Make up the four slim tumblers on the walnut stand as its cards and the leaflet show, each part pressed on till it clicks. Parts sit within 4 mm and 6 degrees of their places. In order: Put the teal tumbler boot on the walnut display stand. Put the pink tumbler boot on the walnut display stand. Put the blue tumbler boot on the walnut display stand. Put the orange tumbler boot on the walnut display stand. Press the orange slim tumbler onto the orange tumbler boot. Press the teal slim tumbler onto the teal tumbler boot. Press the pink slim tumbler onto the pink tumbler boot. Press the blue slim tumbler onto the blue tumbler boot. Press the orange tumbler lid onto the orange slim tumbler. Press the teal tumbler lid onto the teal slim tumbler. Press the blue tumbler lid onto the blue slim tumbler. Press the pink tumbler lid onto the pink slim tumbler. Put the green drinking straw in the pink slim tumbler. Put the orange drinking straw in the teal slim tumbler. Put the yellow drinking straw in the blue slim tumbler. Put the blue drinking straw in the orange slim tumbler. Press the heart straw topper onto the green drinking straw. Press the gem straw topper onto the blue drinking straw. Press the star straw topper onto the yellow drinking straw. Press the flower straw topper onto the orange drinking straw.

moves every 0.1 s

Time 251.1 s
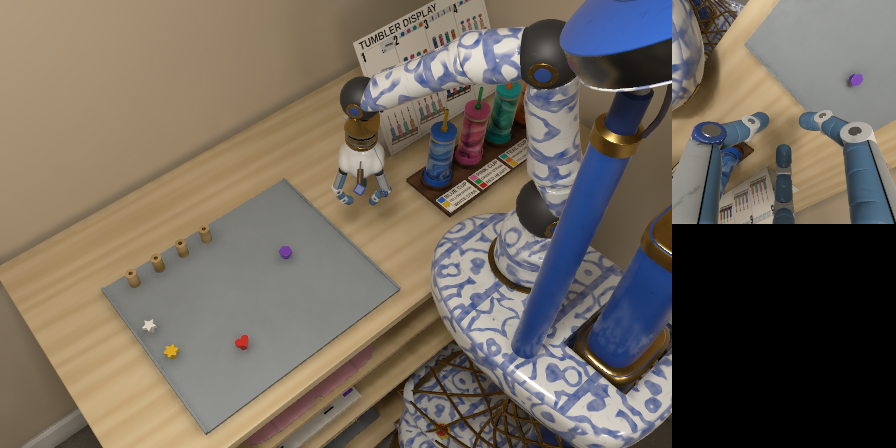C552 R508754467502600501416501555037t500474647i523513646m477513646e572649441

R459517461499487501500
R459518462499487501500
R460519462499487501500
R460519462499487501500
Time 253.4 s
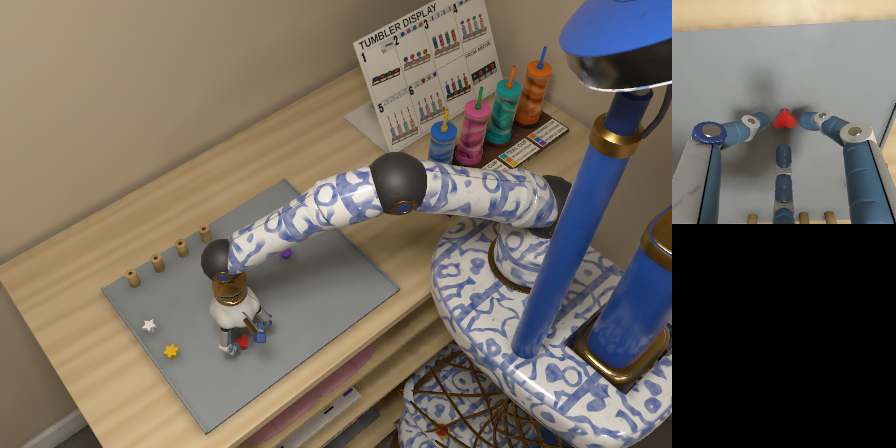C552 R448793409500600500401500488037t500474647i523513646m477513646e519691418

hold
hold
R500500500
hold
R499504500500498500500
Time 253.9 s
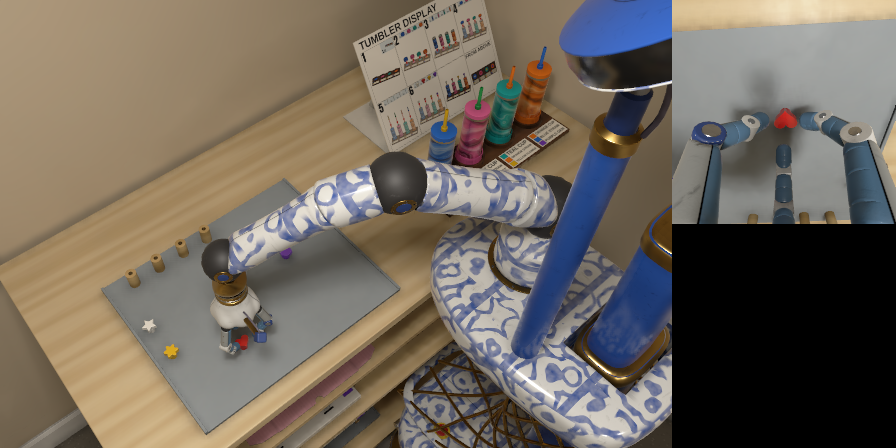C552 R448793410500600500401500488037t500474647i523513646m477513646e519691418

R498512500500495500500
R498518500500495500500
R499518500500497500500
R500512500
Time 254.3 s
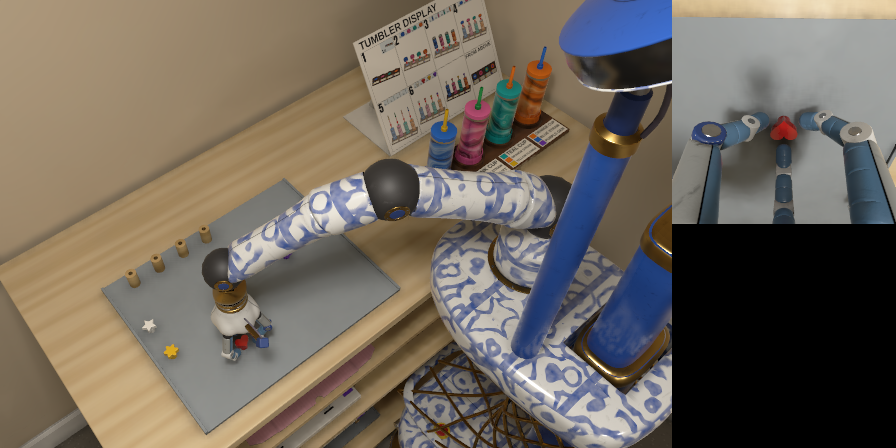C552 R448800410500600500402500482037t500474647i523513646m477513646e517695418

R500506500
hold
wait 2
Rt500506499i496498500m504498500
hold
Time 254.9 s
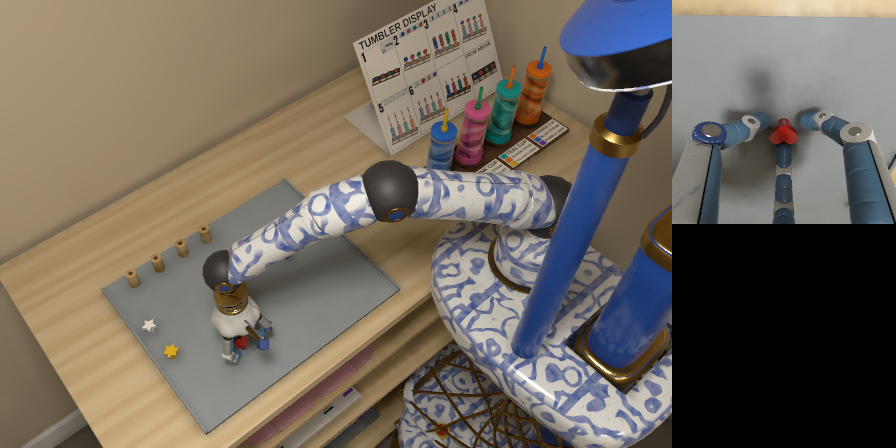C552 R448801410500600500402500482036t500475647i523513646m477513646e517696418

Rt500505500m504498500
Rt500504500i496498500m504498500
Rt500504500i496498500m504498500
Rt500505500i496498500m504498500
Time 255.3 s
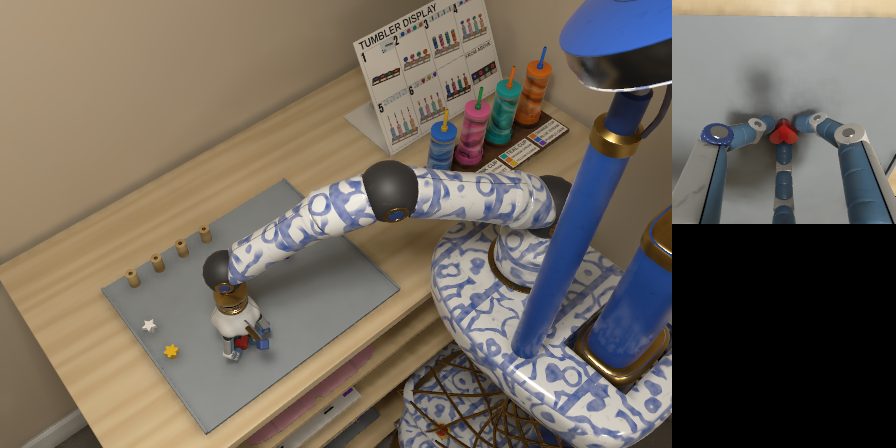C552 R448801410500600500402500482024t500481646i518511646m482510646e517696418

Rt500504500i496498500m504498500
Rt500504500i496497500m504498500
Rt500501500i500499500m501499500
Rt500509496i490494494m511493494
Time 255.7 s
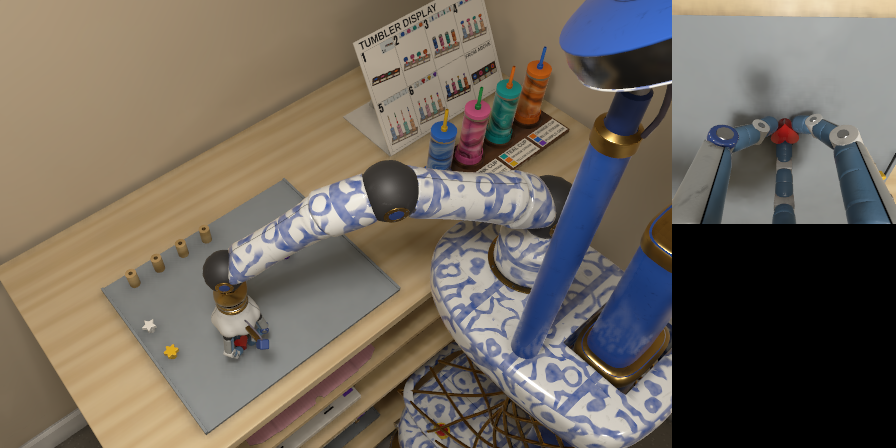C552 R448801410500600500402500482019t500484647i516509647m484509647e517696418

Rt500517490i479488486m522487486
Rt500523486i472484480m528483479
R500494500i474485482
R501484501
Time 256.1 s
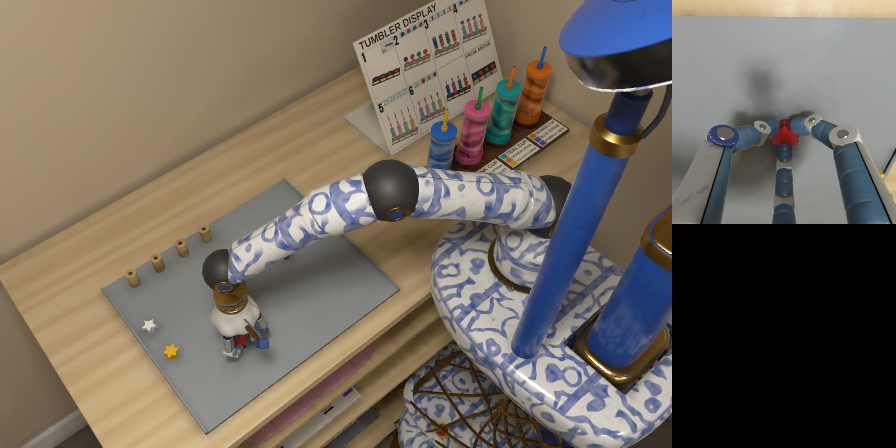C552 R448799410500600500402500482015t500486646i514508645m485509646e517695418

R503473503
R507463507
R513458513
R520457520
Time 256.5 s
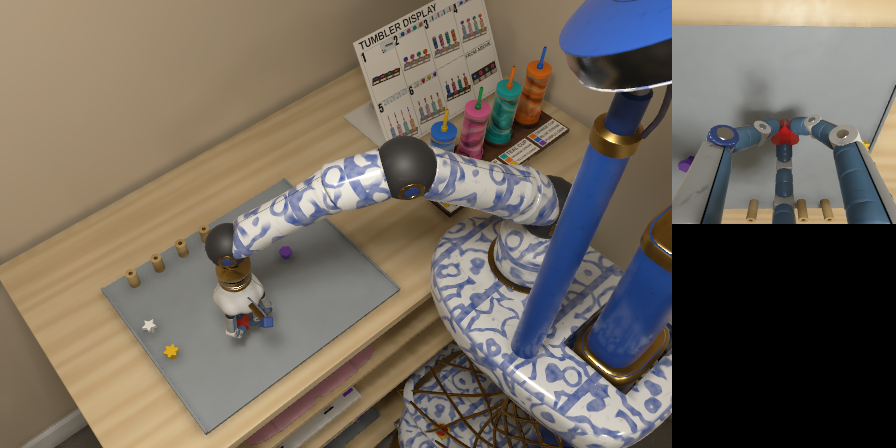C552 R452784414499600500402499482015t500486646i514508645m485509646e522685421

R526459526
R530463529e530464512
R533467532i474487483
R535469534
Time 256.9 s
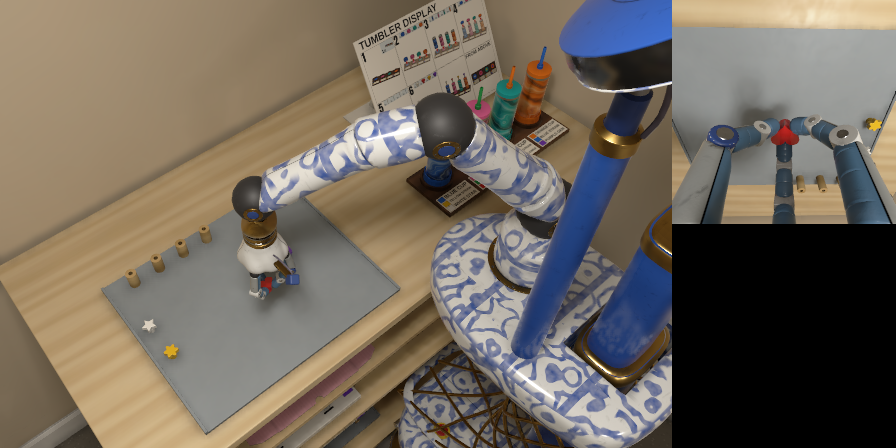C552 R464768426499600500402499482015t500486646i513508645m485509646e535669426

R536472536
R535475536
R536477537
R538479538
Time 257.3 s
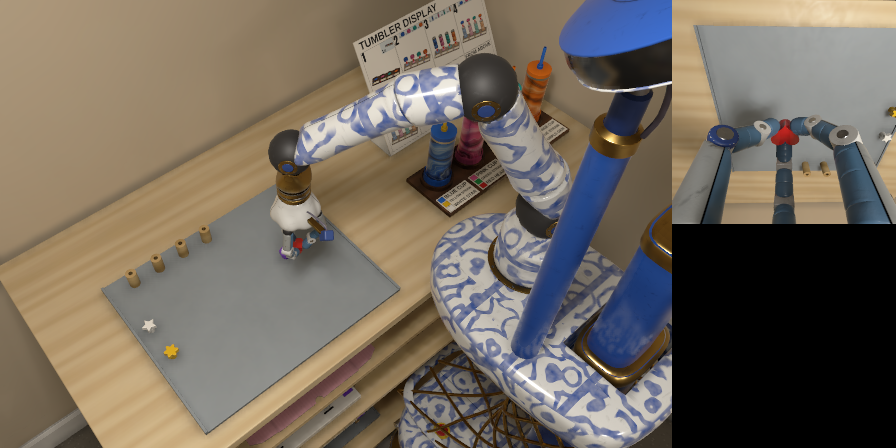C552 R479758441499600500402499482015t500486645i513508645m485509646e550658434

R538481538
R538483538
R538484538
R539485539
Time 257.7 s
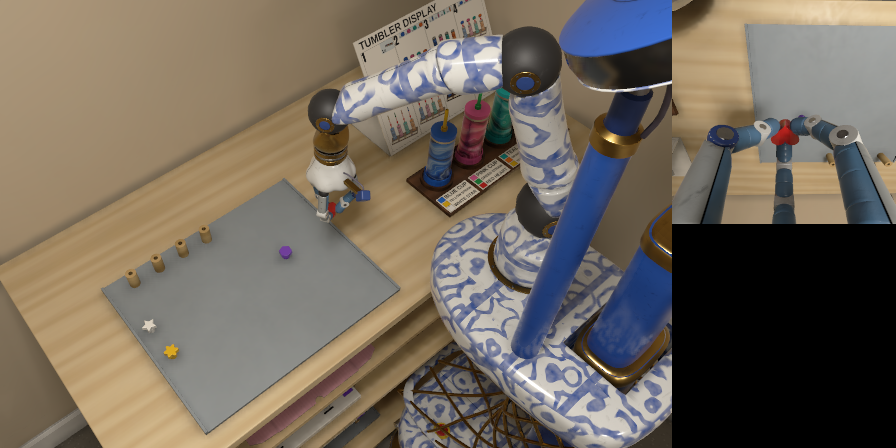C552 R495751457499600499402499482015t500486645i513508645m485509646e565651440

R539487539
R539488540501500499500
R539489540
R540489540
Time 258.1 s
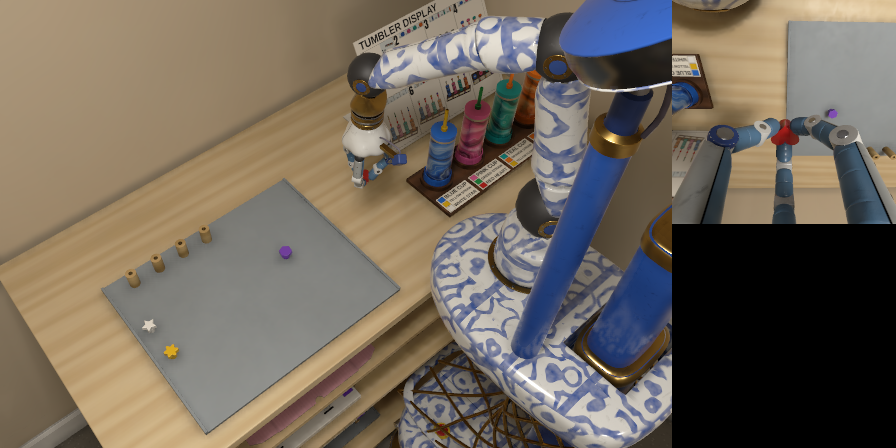C552 R512746474499600500402499482015t500486645i513508645m485509646e578648443

R539490539
R540491540
R540492540t500520488i474487483m528483479
R540492540
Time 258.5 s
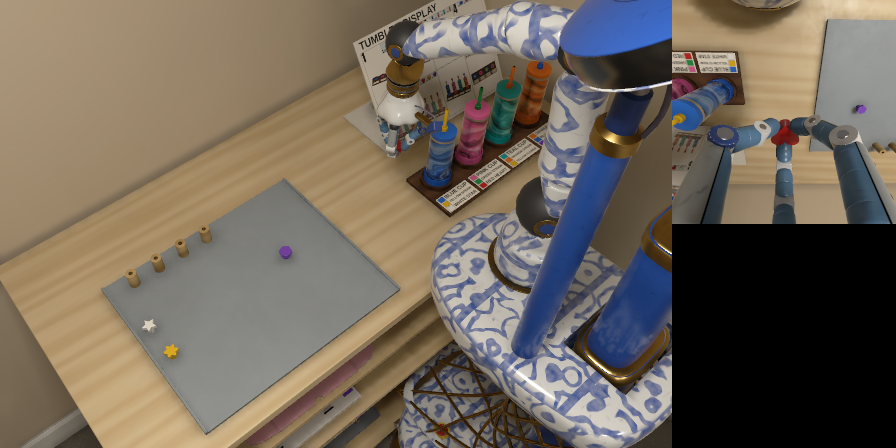C552 R529742490499600499402499482015t500486645i513508645m485509646e587647444

R539492540
R539492540
R540492541
R540493541
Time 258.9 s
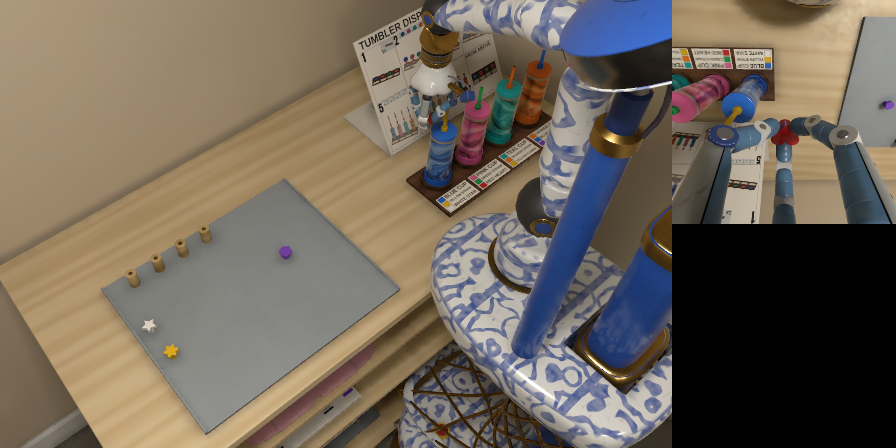C552 R545739507499600499402499482015t500486645i513508645m485509646e590647445

R540493541
R540492541
R540492540
R540492540
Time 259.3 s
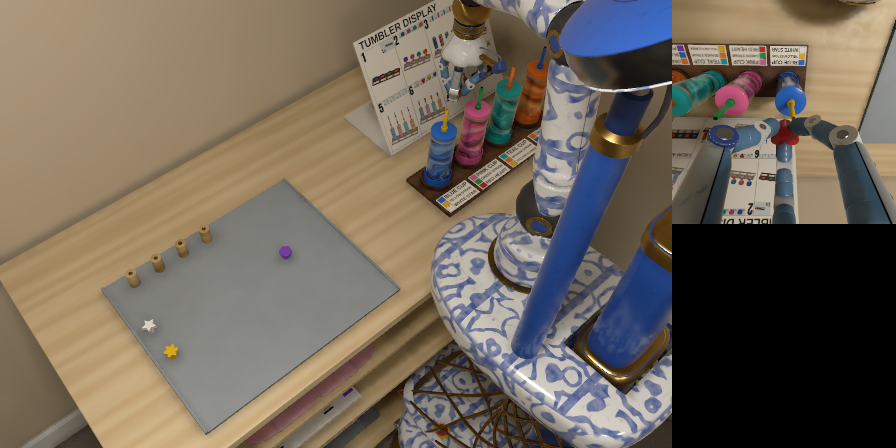C552 R562736524499600499402499482015t500486645i513508645m485509646e585648449

R538494538e476505518
R534496535
R527501528
R519508520502500499500
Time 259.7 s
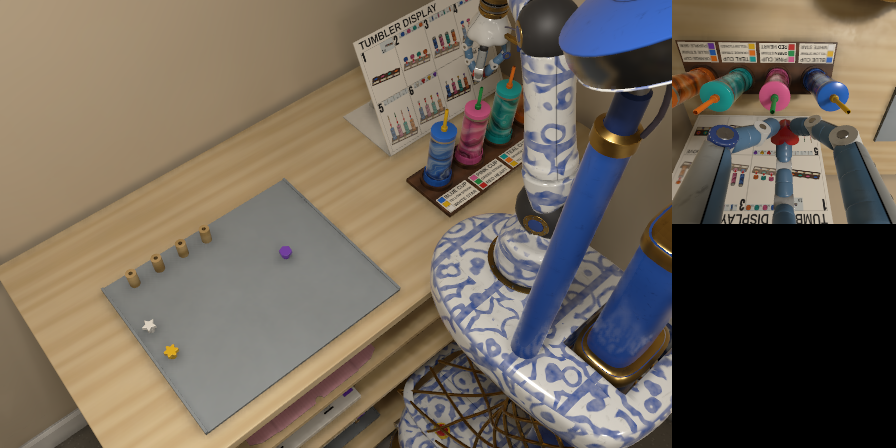C552 R575735537499600499402499482015t500486645i513508645m485509646e576651458

R511509511
R504505504501500499500
hold
hold
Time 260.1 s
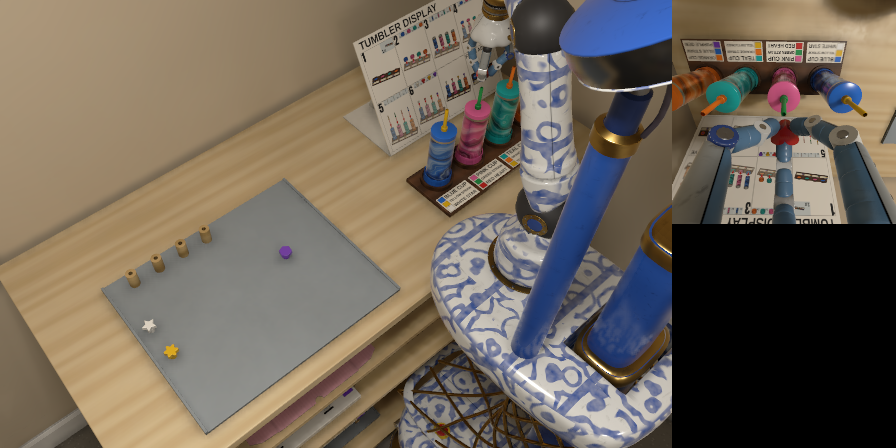C552 R577737539500600500402500482015t500486645i513508645m485509646e574652460

hold
R502509499503500501500
R503518498505500502500
R503519498
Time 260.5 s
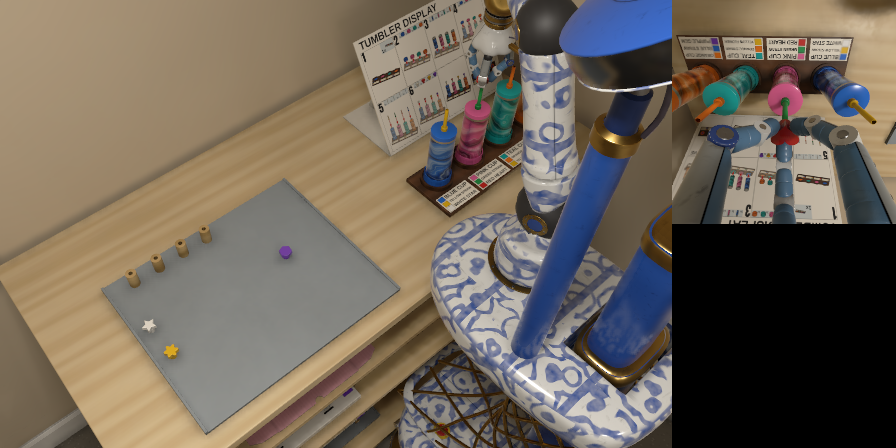C552 R577742538498600504402499482015t500486645i513508645m485509646e576651459

R501515500501500501500
R500513501
R500511500
R500510500
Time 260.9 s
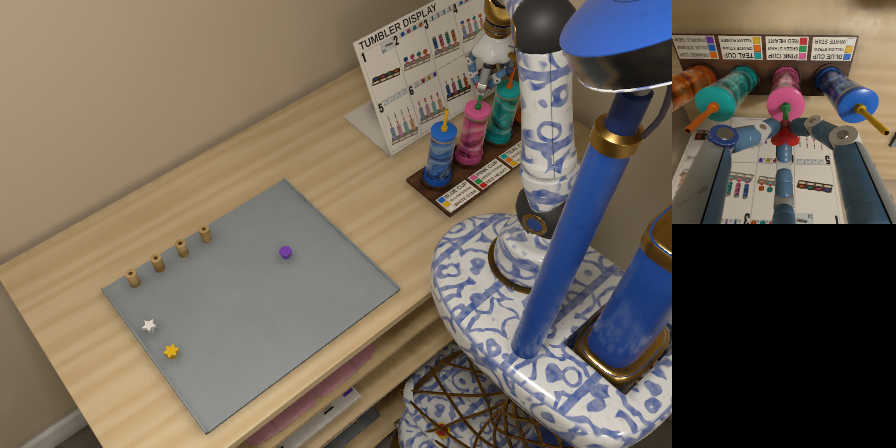C552 R578746538498600505402499482015t500487645i513509645m485509646e575651461

R499512500
R499512500t500520488i475485482m528484480
hold
hold
hold
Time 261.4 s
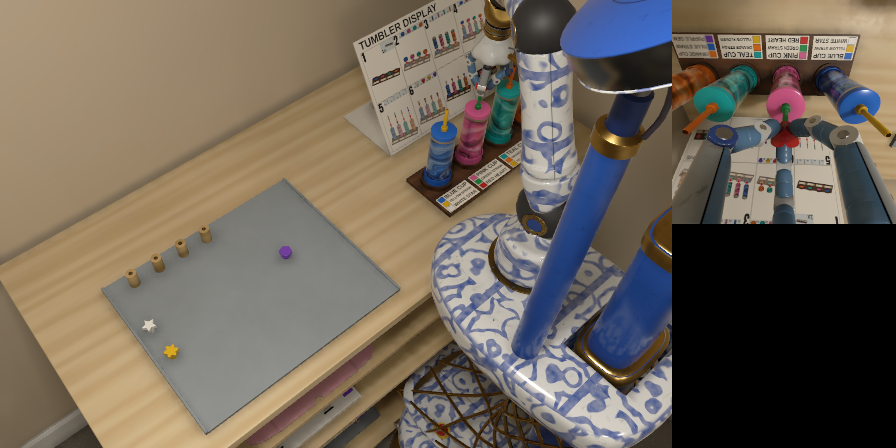C552 R578747538498600506402499482015t500487645i512508644m484509645e575652461

R500505500t500510495i487492493m515491492
R500500500t500500501i499500500m501500500
Rt500499500i501500500m499500500
R499501500t500499500i501500500m499501500
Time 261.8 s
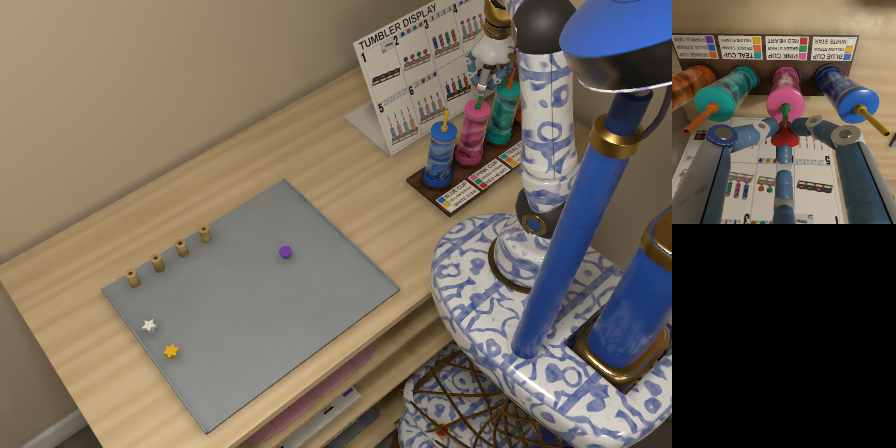C552 R578747538498600505402499482019t500485645i514509645m483510646e575652461

Rt500498499i501500500m499501500
R500499500i501501500m499501500
R500491500t500491500i507504501m494503500
R499482500t500490501i508504501
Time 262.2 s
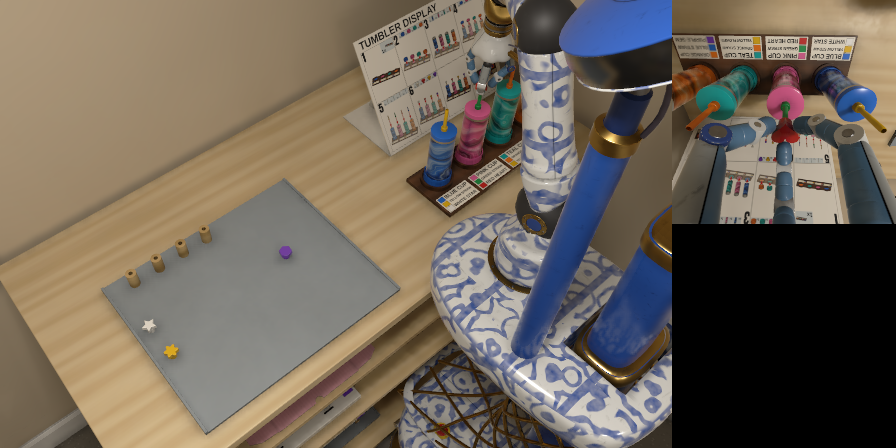C552 R577744538498600505402499482028t500479645i518511645m479512646e575651460

R496478497m496502500
R489480493t500497501i503501501
R478486485499499500500t500499501
R467493478499498500500
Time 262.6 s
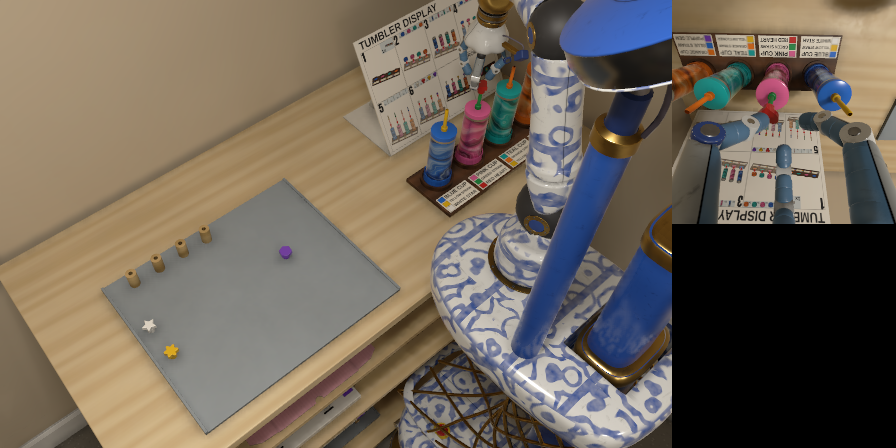C552 R571737534498600504402499481037t500474646i523513646m477513646e579649455

R459499473499497500500
R454503471
R453506470499498500500
R453507469499497500500
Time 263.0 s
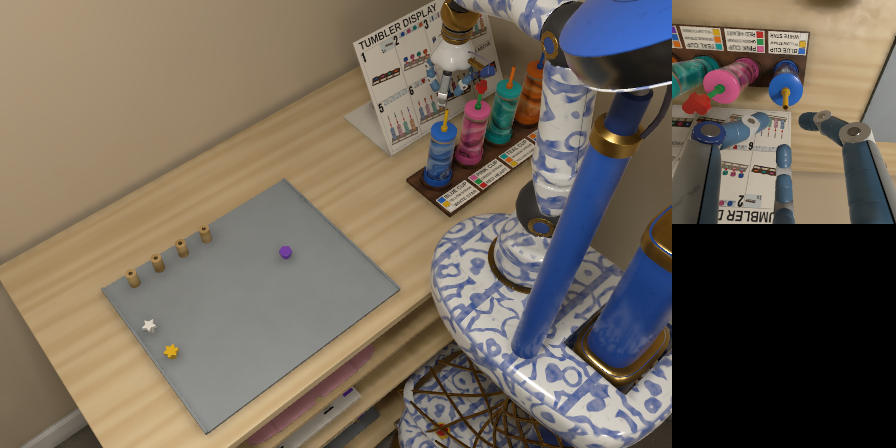C552 R552739521499600504403500478037t500474647i522513646m477513646e583648449

R454509469499497500500
R454511470499497500500
R454513471499497500500
R455515471499497501500
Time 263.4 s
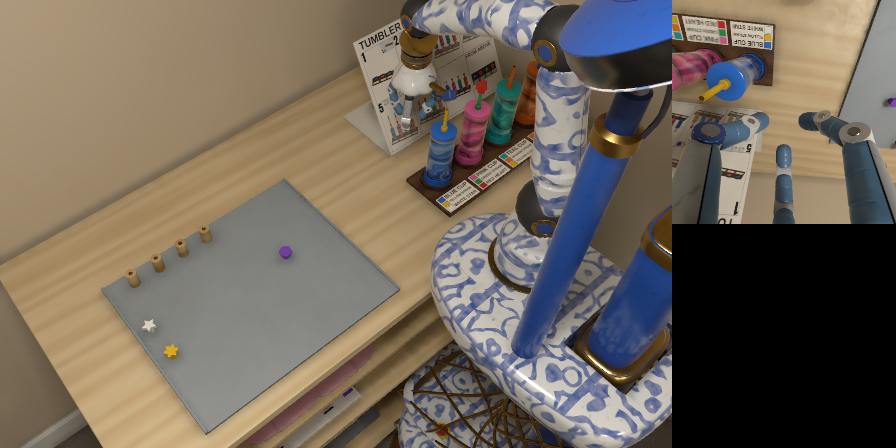C552 R532743509500600503404501473037t500474647i522513646m477513646e580648448

R455517470499498501500
R456519471499498501500e472505496
R457522472499497500500
R457523472499497500500
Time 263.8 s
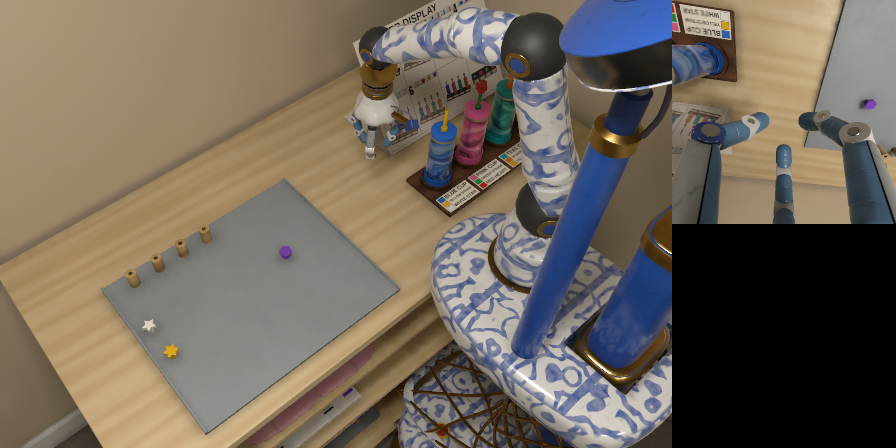C552 R514752496500600502405501470037t500474647i522513646m477513646e568650446

R458525472499497501500
R458525473499498501500
R459526473499498501500
R459527474499497501500
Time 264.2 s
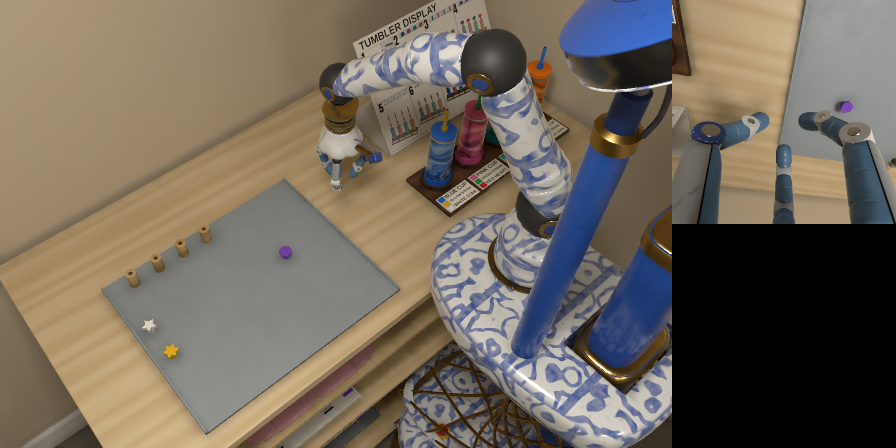C552 R496763484500600501406501467037t500474647i522513646m477513646e554656445

R459528474499497501500
R459528474500497501500
R460529474500497501500
R461531475499498501500e466526491
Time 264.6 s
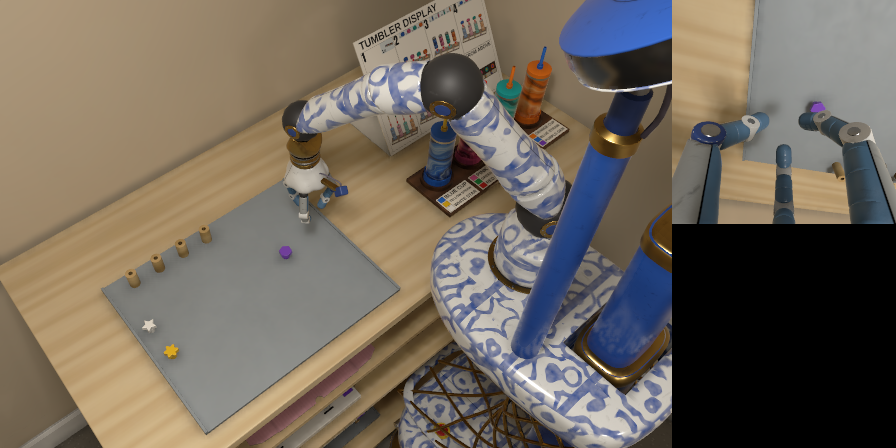C552 R479775473501600501407501463037t500474647i522513646m477513646e540664442

R464534477499498501500
R469536481499497501500
R479534488
R489529494
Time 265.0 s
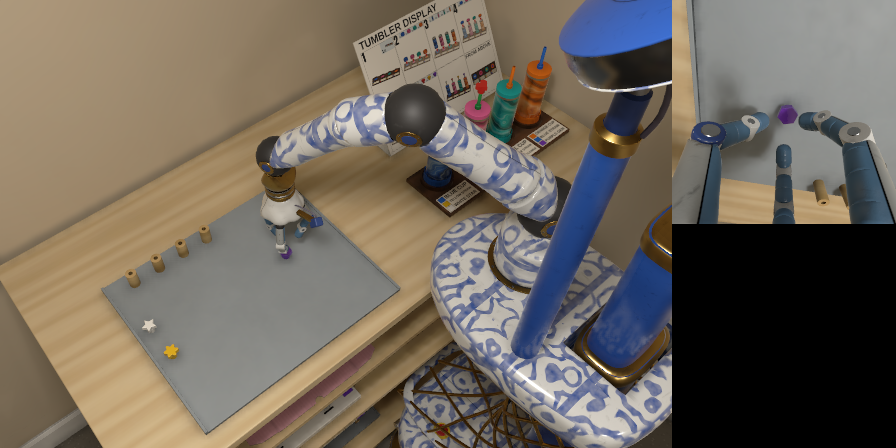C552 R468790466501600500408501460037t500474647i522513646m477513646e527676440

R496517498
hold
hold
hold
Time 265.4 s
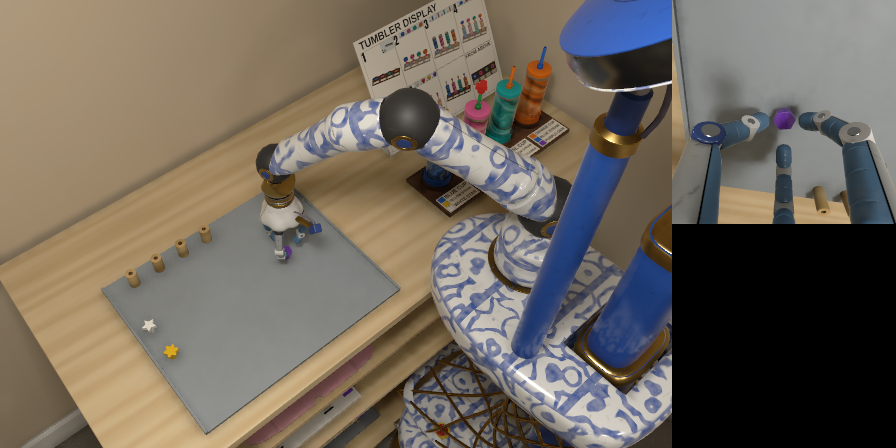C552 R467793466500600500408500460037t500474647i522513646m477513646e525678440

R499507501500494500500
R499515501500490500500
R499518500500492500500
R500516500
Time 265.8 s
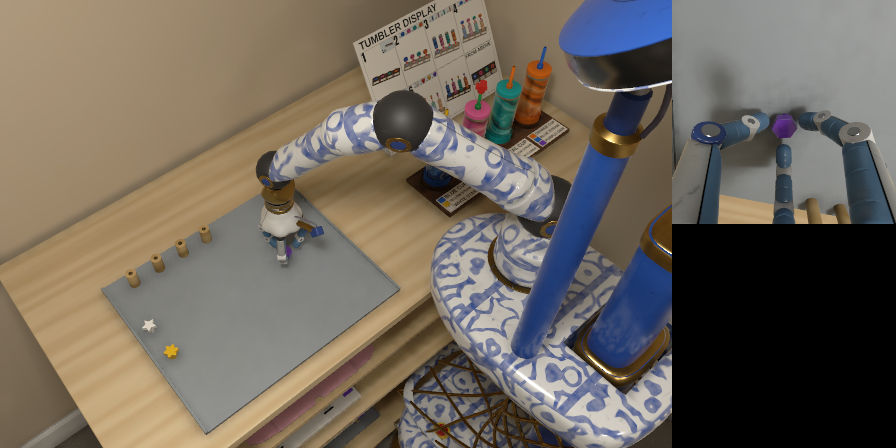C552 R467799466500600500413500451037t500474647i522513646m477513646e523681442

R500510500
hold
hold
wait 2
R500500500500499500500t500503500i498499500m502499500
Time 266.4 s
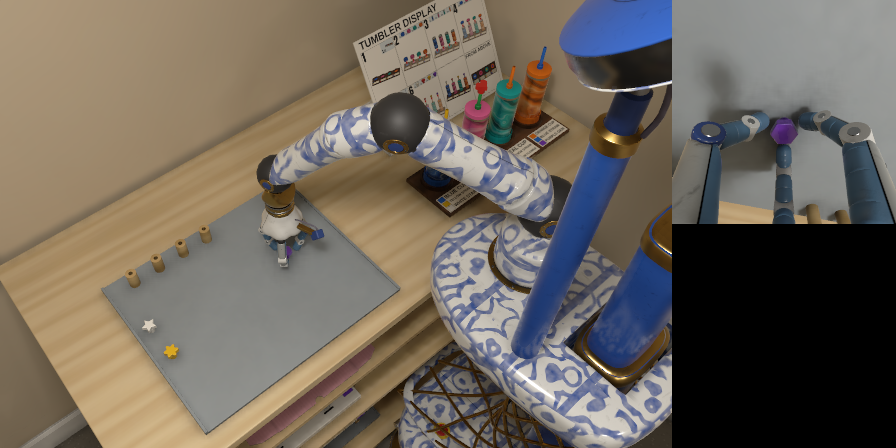C552 R467800466500600500413500451037t500474647i522513646m477513646e522682442

Rt500505500i496498500m504498500
Rt500505500
Rt500505500i496497500m504498500
Rt500505500i496497500m504498500
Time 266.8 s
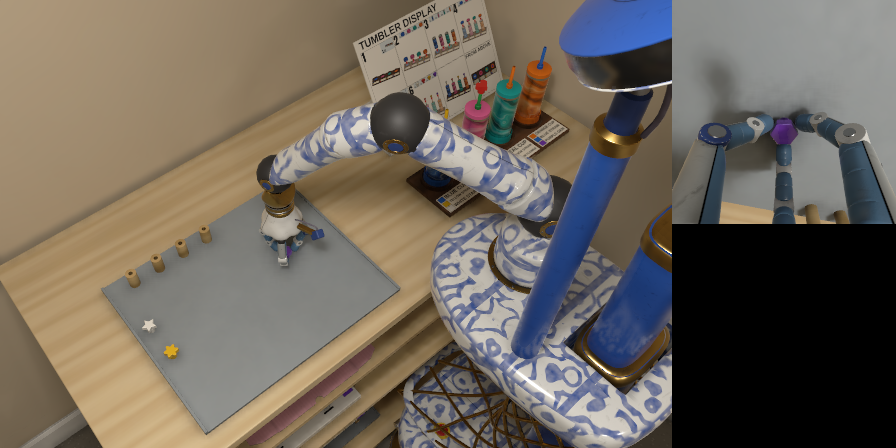C552 R467801466500600500413500450028t500479647i519511647m481511646e522682442

Rt500505500i496497500
Rt500501500i498499500m504498500
Rt500505498i493496497m506497498
Rt500514493i483490490m517490491
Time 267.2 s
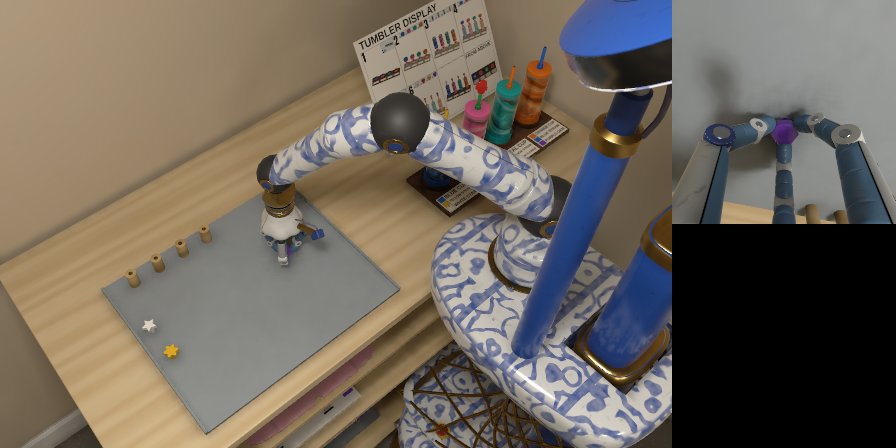C552 R467800466500600500413500450022t500482647i517510647m483510647e522682442

Rt500522487i473485481m525485482
R500498500t500523487i472484480m527484481
R501489500i473484481
R503479502t500521488
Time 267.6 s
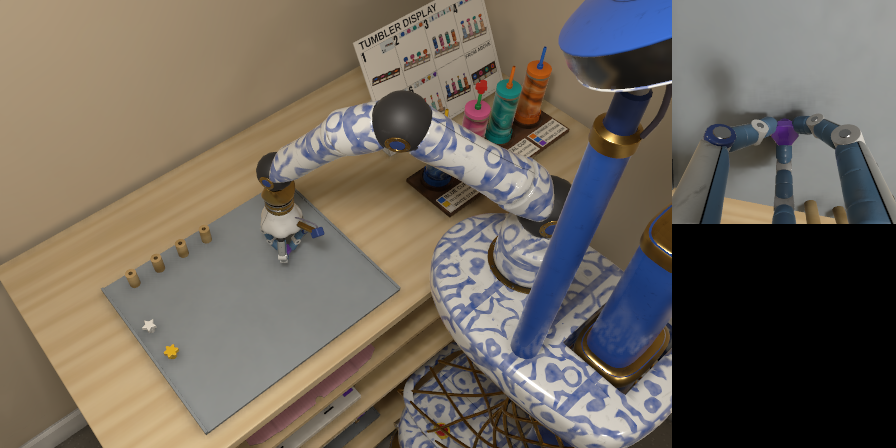C552 R467798466500600500413500450020t500484646i516509646m484509646e523681442

R510470508500501500500
R519465514500502500500
R528465521500502500500e525473503
R534467526500503499500
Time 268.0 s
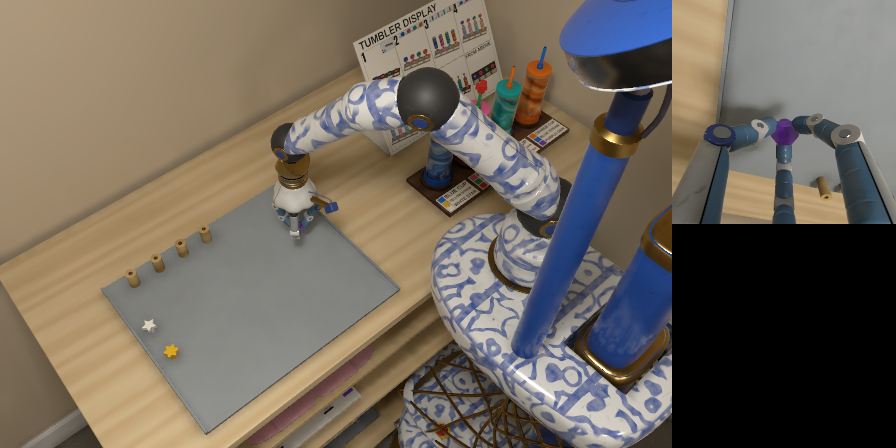C552 R476783473499600500412499452020t500483646i516509646m484509646e531671443

R537469528500503499500
R538471530500503499500
R540472531500503499500
R540473530500502499500
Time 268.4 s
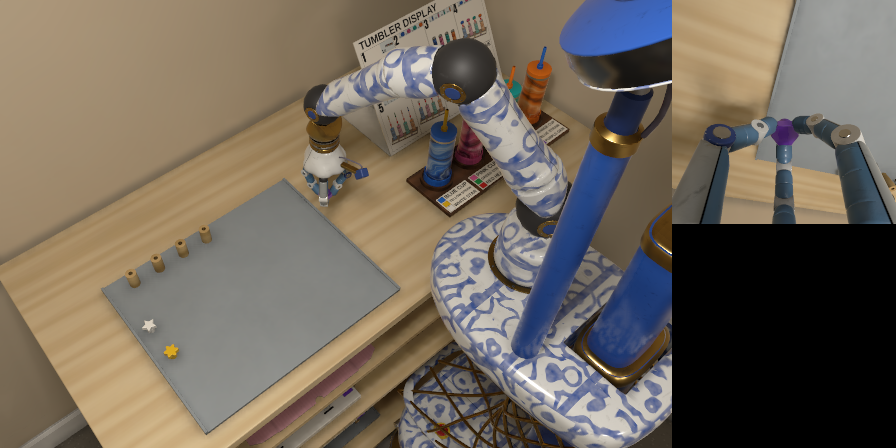C552 R492771485499600500410499456020t500483646i516509646m484509646e544661447

R541474531500502499500
R541475532500503499500
R541475532500503499500
R540475532500503499500
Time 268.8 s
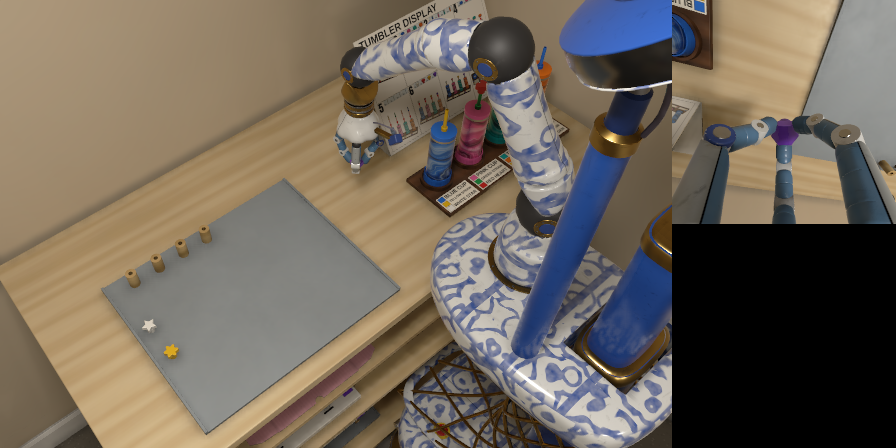C552 R509760498499600500408499460020t500483646i516509646m484509646e558654450

R540476532500503499500
R541477532500503499500e520494502
R541478532501503499500
R541478532
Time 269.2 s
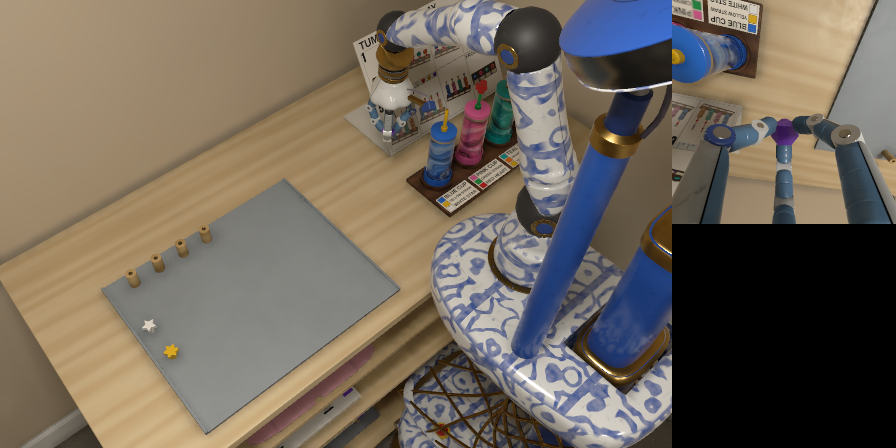C552 R526751511499600500407499464020t500483646i516509646m484509646e567651452

R543479532500503499500
R543480532500503499500
R542482532500503499500
R543483532500503499500
